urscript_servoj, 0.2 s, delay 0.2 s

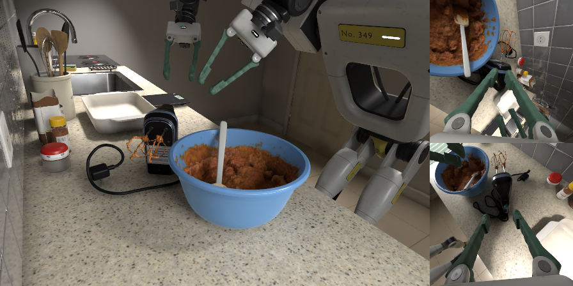R joints -26 134 53 102 -33 20 -80, 675 -215 217, 35 54 -77, 83 -55 0, 55. L joints 134 13 -88 92 -75 -21 48, 703 3 240, 62 -22 -76, 64 -41 64, 17. Torso joints 438. Camera 1019 547 381, -48 -77 -41, -86 51 5
servoj([-0.4544, 2.3428, 0.9300, 1.7766, -0.5698, 0.3419, -1.3952]) # right
rq_move(142) # right
servoj([2.3368, 0.2255, -1.5280, 1.6131, -1.3021, -0.3586, 0.8450]) # left
rq_move(220) # left
set_torso([0.438])

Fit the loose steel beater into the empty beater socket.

halt
